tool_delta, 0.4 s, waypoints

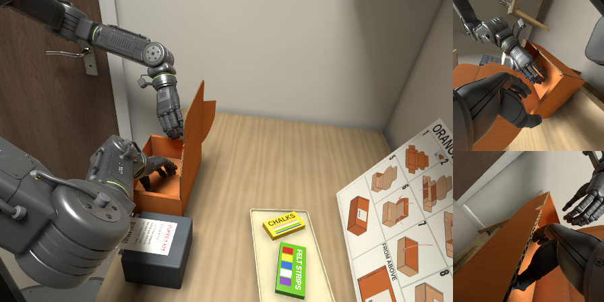R -128 579 598, 38 93 -2, 14 -3 99, 81, tips 12 -9 102, 18 85 105, 3 90 105, -10 90 102, -23 88 86. L -102 496 737, 44 90 -7, 8 4 100, 44, tips 12 -11 104, 17 -68 105, 4 -68 105, -11 -68 102, -23 -70 91. Base. Camera 1442, 4 60 80, 100 -7 0

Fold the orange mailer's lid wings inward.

R502497507502500500489t504503501i503490502m500500500r500500500l500500500 L492513491504531471501t500500500i500500500m500500500r500500500l500500501 B500500500
